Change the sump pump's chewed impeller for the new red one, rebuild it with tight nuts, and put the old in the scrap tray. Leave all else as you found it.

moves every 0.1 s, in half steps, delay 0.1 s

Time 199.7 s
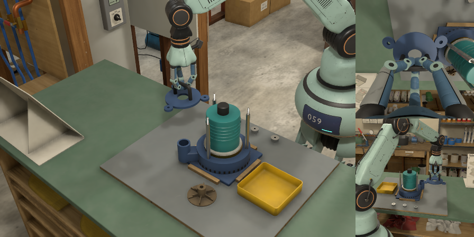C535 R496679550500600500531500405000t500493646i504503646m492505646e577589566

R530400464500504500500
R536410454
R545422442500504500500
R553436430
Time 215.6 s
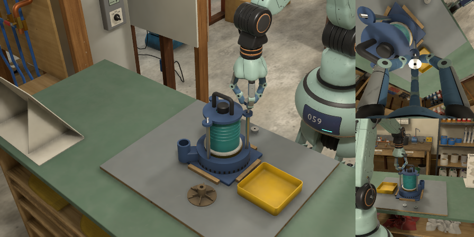C535 R544673508500600500586500449021t500482647i517510646m484510646e606575558

R500510500
R500510500
R500510500
R500510500
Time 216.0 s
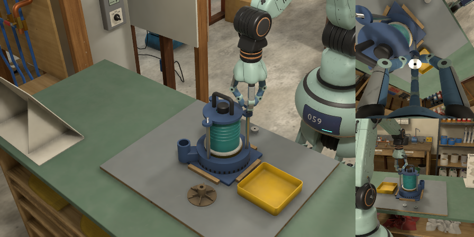C535 R544675508500600500586500449021t500482647i517510646m484510646e606575557

R500510500
R500510500
R500510500
R500510500
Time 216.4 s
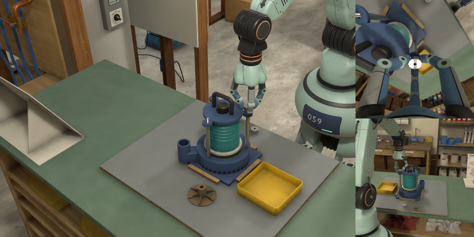C535 R544677508500600500586500449021t500482647i517510646m484510646e605576557

R500506500
R500500500
hold
hold
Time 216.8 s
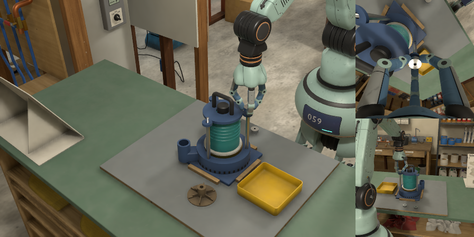C535 R544678508500600500586500449021t500482647i517510646m484510646e605576557

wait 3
R500500500500544500500t500516493i480488488m518489490
R500500500500590500500t500523487i471483479m527484481
R502500500500610500500t500525486i469482477m529483479
R502500500498602500500t500519490i476486484m522487486
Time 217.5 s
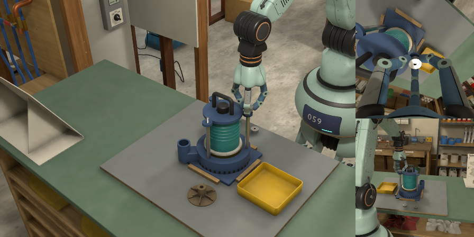C535 R544678508500600500565500424020t500483647i517509646m484510646e605576557

R502500500498566500500t500507497i491495496m508496496
Rt500499500i501501500m499501500
R502500500500498500500t500497500i503502500m497502500
R500500500500490500500t500495500i505503500m496503500
